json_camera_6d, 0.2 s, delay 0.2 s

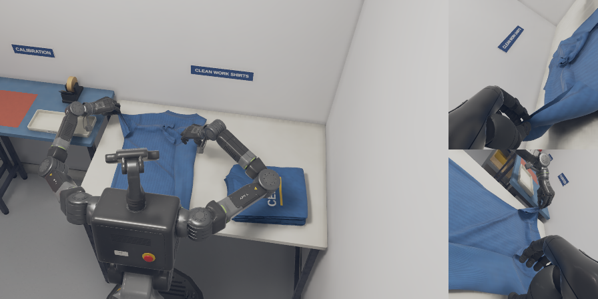R -145 -24 2003, -4 45 89, -90 -41 16, 50, tips 15 15 124, 21 79 125, 4 80 125, -13 80 122, -28 82 109. L -533 -182 2168, 25 17 95, -87 48 15, 0, tips 17 -47 121, 21 -59 126, 4 -54 124, -12 -51 122, -28 -53 109. Base. Camera 2444, 4 -65 -76
{"right": {"position": [-0.145, -0.024, 2.003], "rotation": [-0.440, 0.793, -0.421, -0.897, -0.410, 0.164], "gripper": 0.050, "thumb": [0.015, 0.015, 0.124], "index": [0.021, 0.079, 0.125], "middle": [0.004, 0.080, 0.125], "ring": [-0.013, 0.080, 0.122], "little": [-0.028, 0.082, 0.109]}, "left": {"position": [-0.533, -0.182, 2.168], "rotation": [0.432, 0.861, -0.268, -0.865, 0.480, 0.146], "gripper": 0.000, "thumb": [0.017, -0.047, 0.121], "index": [0.021, -0.059, 0.126], "middle": [0.004, -0.054, 0.124], "ring": [-0.012, -0.051, 0.122], "little": [-0.028, -0.053, 0.109]}, "base": [0.000, 0.000, 0.000]}

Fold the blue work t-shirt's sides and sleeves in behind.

{"right": {"position": [-0.132, 0.030, 1.960], "rotation": [-0.314, 0.798, -0.514, -0.949, -0.275, 0.152], "gripper": 0.050, "thumb": [0.015, 0.015, 0.124], "index": [0.021, 0.080, 0.125], "middle": [0.004, 0.080, 0.125], "ring": [-0.013, 0.079, 0.122], "little": [-0.027, 0.082, 0.109]}, "left": {"position": [-0.526, -0.184, 2.162], "rotation": [0.453, 0.866, -0.213, -0.872, 0.479, 0.096], "gripper": 0.000, "thumb": [0.018, -0.068, 0.110], "index": [0.020, -0.040, 0.118], "middle": [0.004, -0.049, 0.121], "ring": [-0.012, -0.051, 0.122], "little": [-0.028, -0.053, 0.109]}, "base": [0.000, 0.000, 0.000]}
